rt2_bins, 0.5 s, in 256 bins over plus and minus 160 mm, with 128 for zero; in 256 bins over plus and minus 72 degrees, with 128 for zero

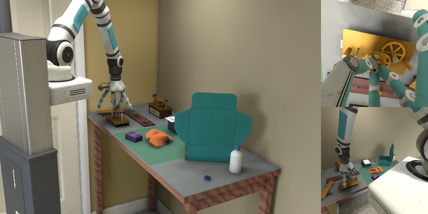R 494 163 102, 0 0 -100, 84 54 0, 7, tips 0 -11 146, 89 -29 145, 7 10 147, -7 9 147, -99 -32 140. Camera -653 -1302 663, 69 67 -29, 70 -71 2

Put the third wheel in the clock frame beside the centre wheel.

0 129 128 124 128 128 128 255 128 128 128 128 128 128 128 128 128 128 128 128 128 128 128
